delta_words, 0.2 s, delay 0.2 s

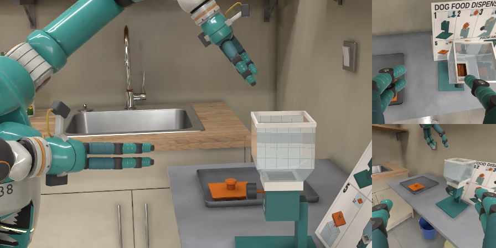R -128 250 898, 64 17 75, 77 -7 -64, 126, tips 0 -75 146, 12 74 147, -12 74 147. L 132 164 1174, 57 82 -5, -8 0 -100, 92, tips 0 57 146, 12 -52 147, -12 -52 147. Base. Camera 529, -1 22 97, 100 2 0

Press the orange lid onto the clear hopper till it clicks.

R right 0 L left 15 down 44 away 92 cw 2 close 27t500488500i500517500m500517500 B500500500
